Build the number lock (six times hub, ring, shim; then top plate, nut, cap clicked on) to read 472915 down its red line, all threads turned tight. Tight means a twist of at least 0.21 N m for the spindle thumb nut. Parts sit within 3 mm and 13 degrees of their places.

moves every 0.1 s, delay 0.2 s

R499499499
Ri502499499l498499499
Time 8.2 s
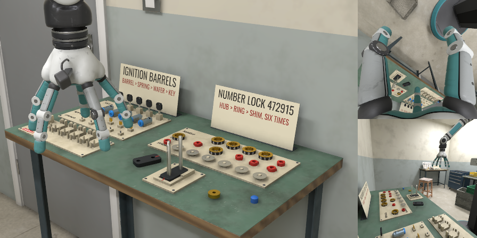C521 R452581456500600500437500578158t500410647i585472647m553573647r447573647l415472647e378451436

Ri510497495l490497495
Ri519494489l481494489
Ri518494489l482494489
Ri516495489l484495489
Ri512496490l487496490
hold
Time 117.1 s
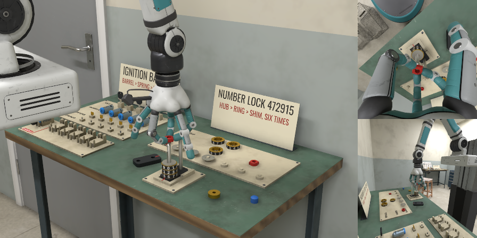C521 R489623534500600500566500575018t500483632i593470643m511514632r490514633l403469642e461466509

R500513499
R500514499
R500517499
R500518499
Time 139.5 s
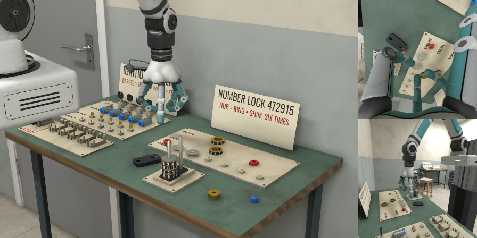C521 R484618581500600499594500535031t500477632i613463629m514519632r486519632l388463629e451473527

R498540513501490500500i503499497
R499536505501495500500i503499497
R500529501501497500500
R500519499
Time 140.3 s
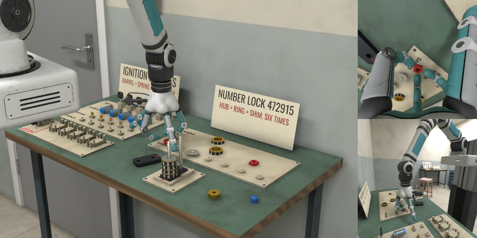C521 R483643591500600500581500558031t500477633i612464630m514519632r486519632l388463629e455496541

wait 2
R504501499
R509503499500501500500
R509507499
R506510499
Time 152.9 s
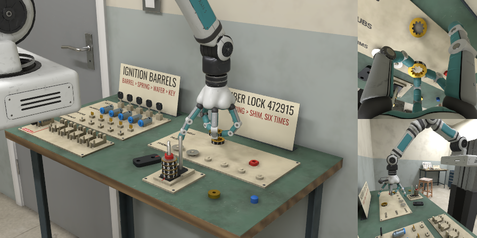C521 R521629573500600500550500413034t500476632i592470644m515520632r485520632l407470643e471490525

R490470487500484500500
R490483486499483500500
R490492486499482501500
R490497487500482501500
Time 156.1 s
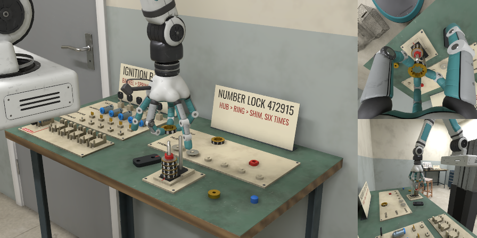C521 R489615534500600500566500575033t500476632i590470645m515520632r485520632l411471645e456460505

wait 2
R500504498
R499511498
R499520499
R500526499
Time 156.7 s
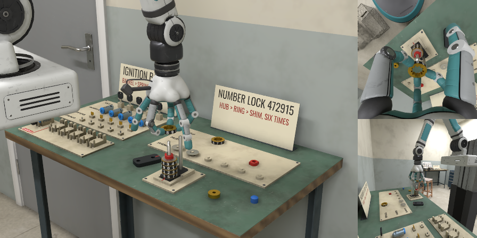C521 R489616534500600500566500575033t500476632i590470645m515520632r485520632l411471645e457461505

R500525499
R500521498
R499516498
R499512499
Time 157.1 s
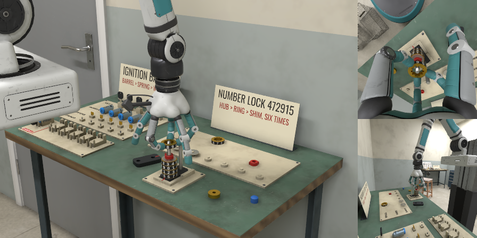C521 R489627534500600500566500575033t500476632i590470645m515520632r485520632l411471645e464470512

R500508499
R500506499
R500503499
hold
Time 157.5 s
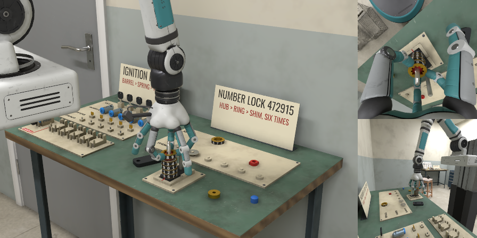C521 R489633534500600500566500575033t500476632i590470645m515520632r485520632l411471645e466473514

hold
hold
Rt500504498m497496498r502497499
R500498498t500501500m499499500r501499500
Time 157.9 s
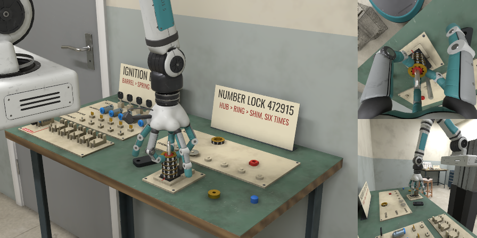C521 R489633534500600500566500575033t500476632i590470645m515520632r485520632l411471645e466473514

Rt500499500m500501500r500501500
R500498499
R500497499t500499499m501501499r499501499
R500496499t500499499
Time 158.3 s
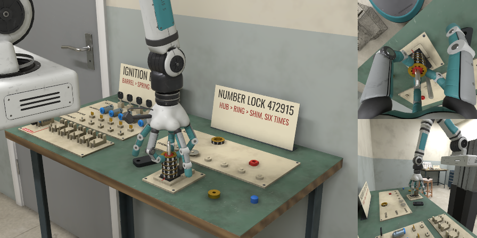C521 R489633534500600500566500575036t500474633i590470645m515521633r485521632l411471645e466473514

R499492498t500496500i501500499m503503500r497503500l498499499
R499486498t500495500
R500476499i512496493m502503500l489496494
R500468500t500500501i516495490m500500501r500500501l487496492
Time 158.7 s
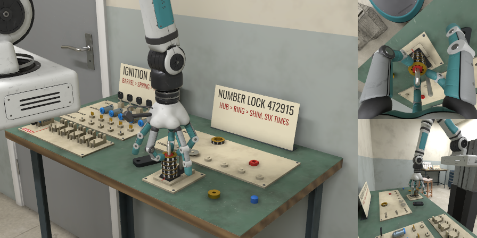C521 R489631534500600500566500575039t500473632i590471645m516522632r484522632l411471645e465472513

R500468502500499500500i515495490m499500500l484495490
R501474507500497500500i511496492l486496490
R501484517500493500500i508497494l490497492
R502492528500488500500i506498495l494498495
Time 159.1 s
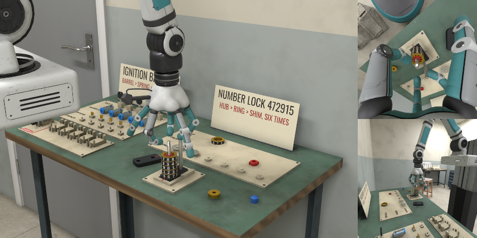C521 R489618535500600500565500576043t500470633i605466635m517524633r482524633l396466636e457462507

R503497540500483500500
R504500549500480500500
R504506553500479500500i502500498
R503513552501479500500
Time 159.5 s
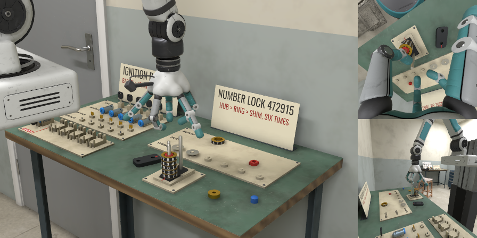C521 R490615550500600500549500587043t500471633i611464631m517524632r483523633l388464629e455465514

R502522544501481500500i503499497
R502531534501485500500
R502537523501490500500
R502539514501494500500
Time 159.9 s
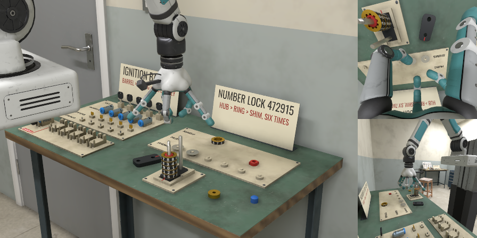C521 R492623571500600500521500598043t500471633i611464631m517524632r483523633l388464629e458478527

R501534507501497500500
R500527502
R499518500
R500511499
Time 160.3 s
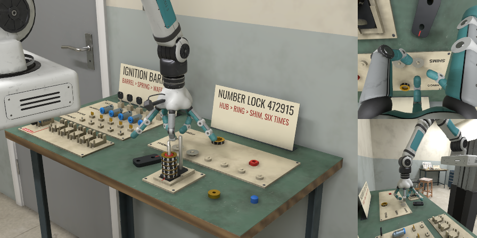C521 R492639577500600500512500599043t500471633i611464631m517524632r483523633l388464629e461490534

R500504499
R500501498500499500500
hold
hold
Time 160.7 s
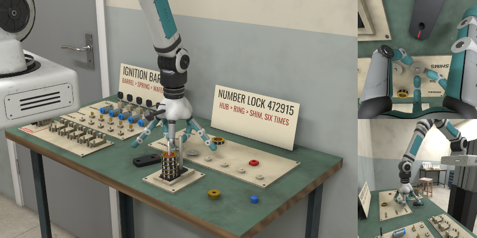C521 R492643578500600500512500599043t500471633i611464631m517524632r483523633l388464629e462493535

hold
R502500501
R504502504
R505503504
R504504503
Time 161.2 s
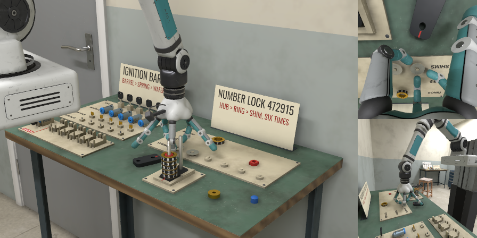C521 R493644578500600500512500599043t500471633i611464631m517524632r483523633l388464629e462493535

R502505501
R501505500
hold
hold
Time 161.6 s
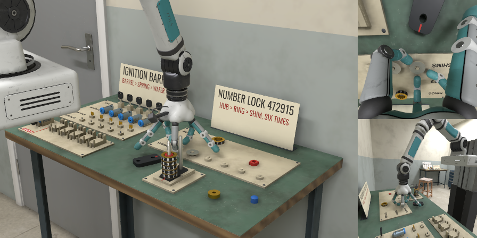C521 R494646580500600500512500599043t500471633i611464631m517524632r483523633l388464629e463496536

Rt500503499i501500499m500498500r501498499
Rt500506499m498496500r503496499
Rt500506500m495493500r503496500
Rt500505500i502499498m497496500r503496500
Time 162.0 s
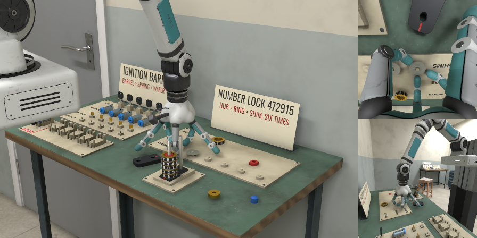C521 R494647580500600500512500599041t500472633i611464631m517524632r483523633l388464629e463497536

Rt500504500m497496500r503496500
Rt500499500m501500500r503496500
Rt500500499m499499499r501500499
Rt500502498i499500500m498497498r502498498l503501503
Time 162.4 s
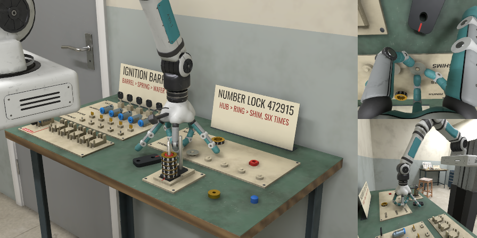C521 R494646580500600500512500599031t500477633i611464631m514520633r486519633l388464629e463497536

Ri496501503r501499498l506502505
R500496498i496502504m498498499
R500493498i498501502l505501504
R500491499i500501500l506502505
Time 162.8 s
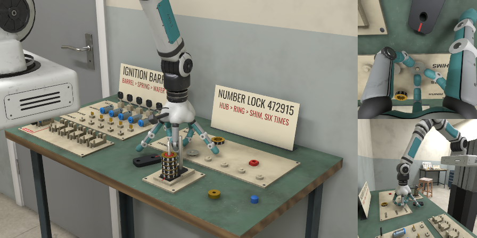C521 R494646580500600500512500599030t500477632i607465635m514519632r487518632l391465633e463497536

R500489499i499500500m499498499l506502505
R499486499i499500501
R499482498i497501502l501500501
R500471496500501500500i495502503
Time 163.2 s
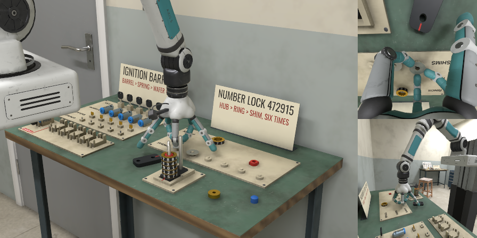C521 R494643580500600500512500599030t500477632i605466636m514519633r487518632l397467638e462494535

R500459493500503500500i497501502
R498453486500505500500t500503499i496501502m498497498r501498499l499500499
R497454477500508500500i495502503
R496463466500512500500
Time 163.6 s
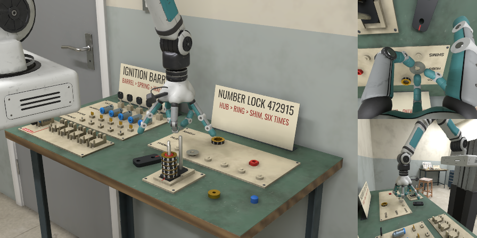C521 R494629578500600500515500599030t500477632i601467639m514519632r487518632l397466638e460485531

R495474457500516501500i495502503l499500499
R495486452499518501500
R495494451499518500500
R495498452500518500500
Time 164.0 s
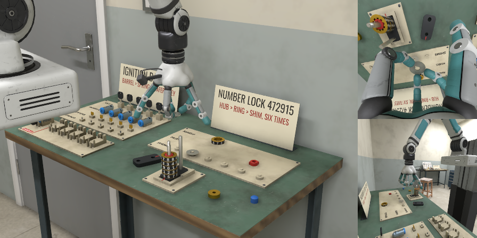C521 R492614560500600500538500593030t500477633i595469642m514519632r487518632l401468641e455467516

R495498453500517500500
R495498459499515500500
R496498468499512500500
R497498479500508500500
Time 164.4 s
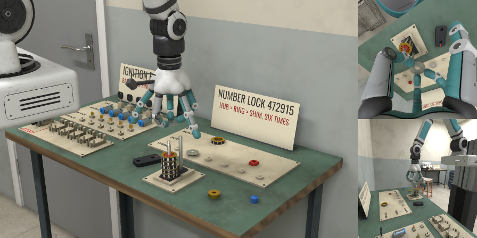C521 R490614540500600500560500580030t500477633i594470643m514519632r487518632l402468641e455461507

R498499486500504500500
hold
hold
R500499499
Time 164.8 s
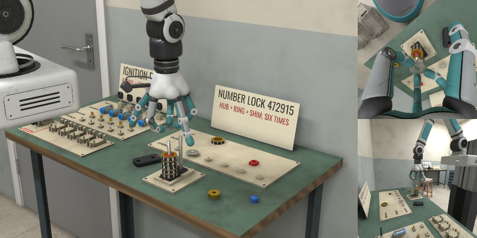C521 R489613534500600500566500575030t500477633i594470643m514519632r487518632l402468641e455459504

R500499499500501500500
hold
R500499499500500500500
hold
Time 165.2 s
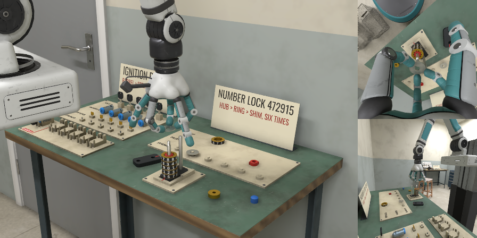C521 R489613534500600500566500575030t500477633i594470643m514519632r487518632l402468641e455459504

hold
R500505498
R500511498
R500516499
R500518499
R500516498
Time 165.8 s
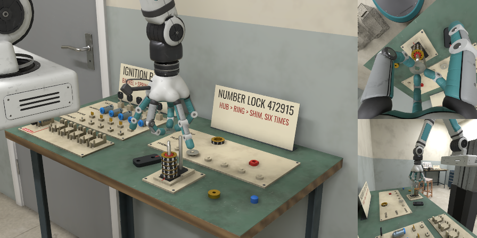C521 R489617534500600500566500575030t500477633i594470643m514519632r487518632l402468641e458462507

R500512498
R500510499
R499511499i499500501m499496498r500498499
R500512499
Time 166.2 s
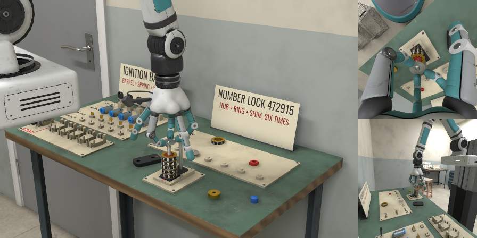C521 R489623534500600500566500575030t500477633i594470643m514519632r487518632l402468641e461466510

R500512499
R500510498
R500508498
R500504499
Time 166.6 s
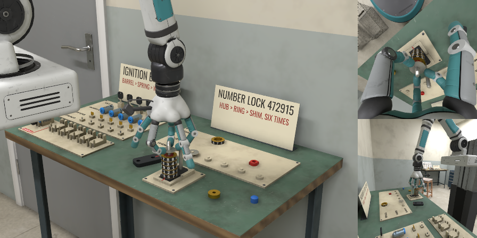C521 R489629534500600500566500575030t500477633i594470643m514518632r486518632l402468641e464470512

hold
hold
hold
Rt500502499m499498499r501500500l498499499
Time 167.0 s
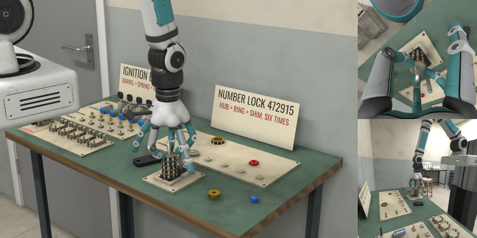C521 R489631534500600500566500575030t500477633i593470643m514518632r486517632l402468641e465471513

R500498498t500500501m500499500r500499500l499500500
Rt500499500m500501500r500501500
R500498499m501501500r499501500
R499498499t500498500m501502500
R500496499t500497500i505498497m502503500r498503500l495498497
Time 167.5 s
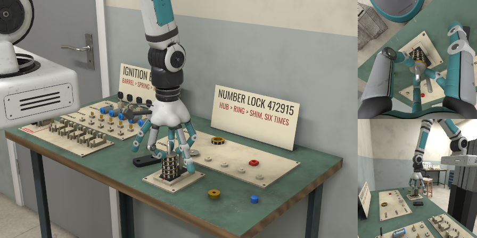C521 R489630534500600500566500575031t500476633i593470643m514519633r486518632l403469642e465471512

R500492499t500495500i512496492m503504500r497505500l494498496
R500486499i513496491m502504500l490496492
R500478499t500497500i512496491l493498495
R500472499t500504500i511497491m498499500r502499501l490496491
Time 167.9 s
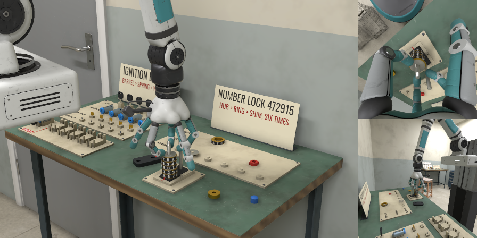C521 R489628534500600500566500575038t500473633i600468639m516522633r484521632l399467639e464470512

R505473500500497500500t500505500m497496500r503497501
R513478502500494500500r503497500
R523487506500491501500t500502499i501499499m499499499r501499499
R532495509500488501500t500504498i496501504m498498498r502498498l504502503
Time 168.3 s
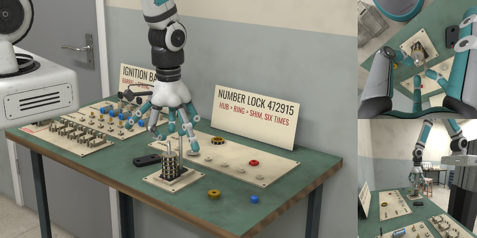C521 R492616535501600500563499578034t500476633i612464630m515521633r485521633l389463630e458462506

R541499511500483500500t500500499i500499500m500499500r501499500l499500500
R549499513500480499500t500501499i498500501m499498499r502498499l501501502
R553499515500478500500t500501499i497501503m499498499r501498499l504501504
R553501516500478500500i494502505r501498499l506502505
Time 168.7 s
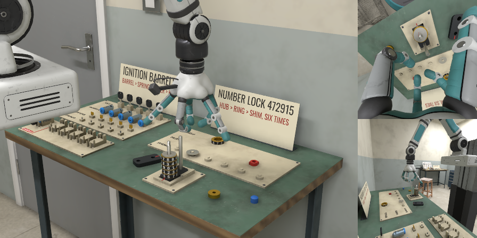C521 R510615540500600500542500591031t500477631i611464631m514519632r486519632l389464630e465467507

R552507515500478499500t500499501i503499498m500500501r499500501l498499498
R550514514501479499500t500498502l496499497
R542523512501483499500l492497492
R532532509500487499500r500501501l496499496
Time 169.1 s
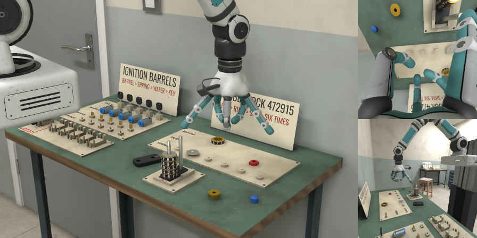C521 R530617547500600500514500599029t500478631i609464633m513518631r487518632l393465635e473476509

R521537506500491499500i501500499
R513538503501494499500
R507534501501497499500
R502527500
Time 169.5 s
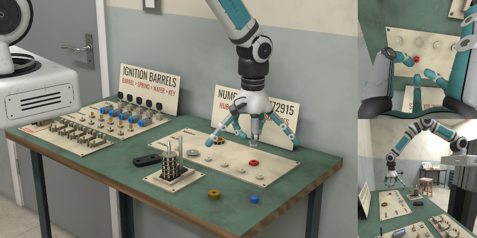C521 R543634551499600500495500600031t500477633i612463629m514519632r486519633l388464629e484497513

R500518499
R500510499
R499504499
hold
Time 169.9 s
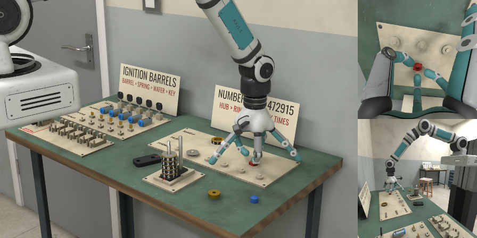C521 R544643551500600500494500600031t500477633i613463629m514519632r486519633l387464629e487504514

hold
R500499499
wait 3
R502500503
R504503506
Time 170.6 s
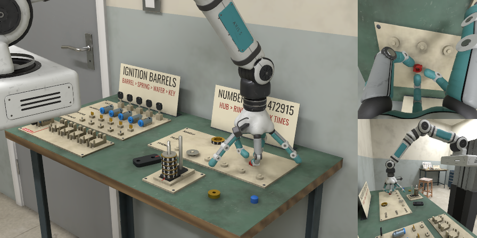C521 R544643551500600500494500600031t500477633i613463629m514519632r486519633l387464629e487504514

R503507505500499500500
R502510503
R501509501500500500500
R500507500
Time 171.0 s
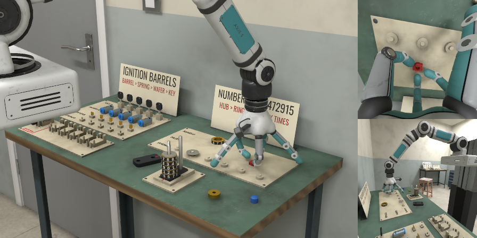C521 R546645553500600500494500600031t500477633i613463629m514519632r486519633l387464629e487507515

R499503499
hold
hold
Rt500501500m499499500r501499500
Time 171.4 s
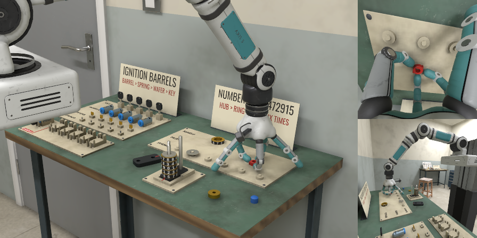C521 R546648554500600500494500600030t500477632i613463629m514519632r487519632l387464629e488510516

Rt500505500m497496500r503496500
Rt500508500m495494500r505493500
Rt500510501m494492501r506492501
Rt500501500i499500501m499499500r501499500l501500501
Rt500500498i495502504m499499498r500500498l505501504
Ri494502505r500500497l506502505
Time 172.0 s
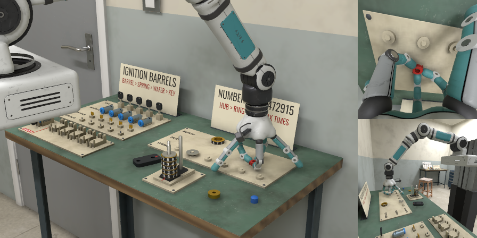C521 R546648554500600500494500600018t500483633i613463629m510514633r490514633l387464629e488510516

R499498499t500504498i494502505m498496498r502497498l506502505
R499494498i494502505l506502505
R499490499i494502505l506502505
R500489499i494502504l506502504
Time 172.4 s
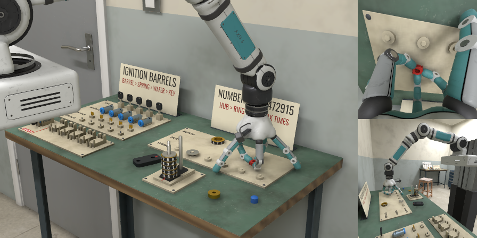C521 R546648554500600500494500600019t500482631i607465633m510514632r490514631l393465633e488510516

R500487499t500504498i494502504l506502504
R499484498i494502504l506502504
R498473498i494502504l506502504
R496463498500502500500
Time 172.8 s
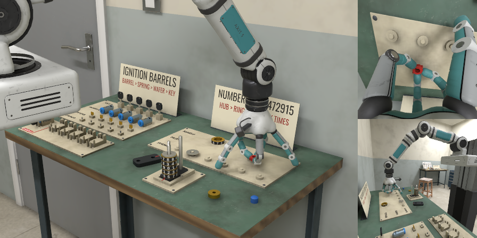C521 R546644554500600500494500600018t500483632i600467639m510514633r490513632l400467639e487507515

R491456497500504500500
R484455494500506500500i498501501l503501501
R475460491500509500500
R467468488500513501500
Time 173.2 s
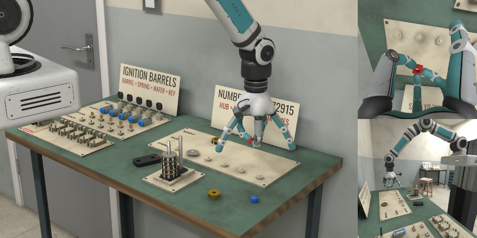C521 R544629553500600500497500600018t500483633i595469642m510514633r490513632l405469642e483494513

R461480485500515501500
R458490484500517501500
R457496484500517501500
R456498484500517500500
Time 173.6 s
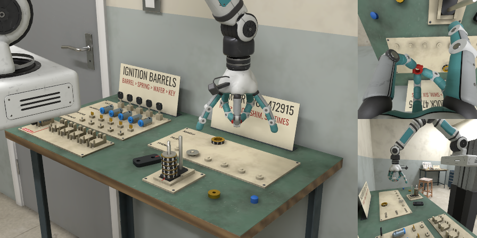C521 R528615547500600500518500598018t500483633i594470643m510514633r490513632l407470643e471474508

R456499484500517500500
R456499484500517501500
R458498484500517501500
R461498485500516501500m498496497r501498499
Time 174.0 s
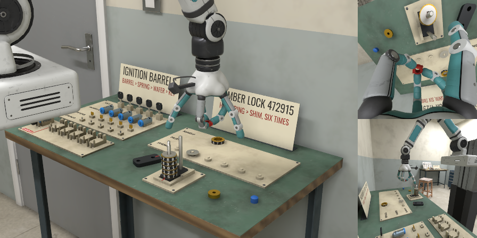C521 R512615542501600500540499592018t500483633i594470643m510514633r490513632l407470643e465468507

R467499488500513501500
R474499490500510500500
R482499492500507500500
R489499495500504501500
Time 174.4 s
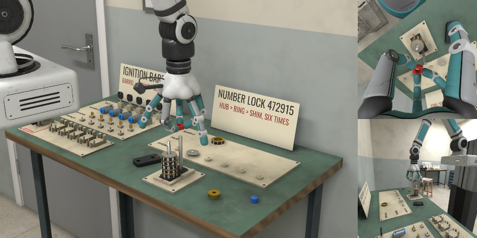C521 R493614535500600500562500578018t500483633i594470643m510514632r490513632l407470643e457461505

hold
R499500498
R500500498500500500500
hold
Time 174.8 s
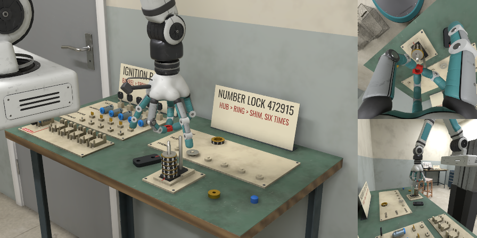C521 R489614534500600500566500575018t500483633i594470643m510514632r490513632l407470643e456460505

R500499499
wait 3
R500506499500501500500
R500513499
R500516499500501500500
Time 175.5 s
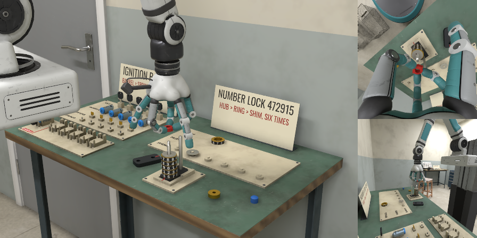C521 R489614534500600500566500575018t500483633i594470643m510514632r490513632l407470643e456460505

R501516499
R500515498
R500513498
R500513499
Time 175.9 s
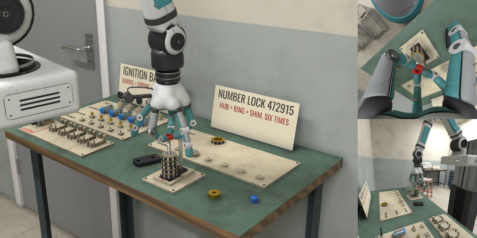C521 R490621534500600500567500574018t500483633i594470643m510514632r490513632l407470643e460464508

R500514499t500504497r502499500
R500512499
R500509499
hold
